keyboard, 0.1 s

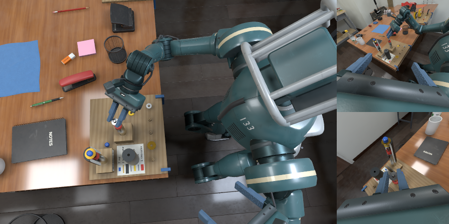R -165 749 215, -43 64 -63, -83 0 56, 23. L 128 575 -23, -61 51 60, 79 36 50, 110. Base. Camera 952, 1 95 31, 100 -1 0

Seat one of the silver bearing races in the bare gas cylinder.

R> f2 x4
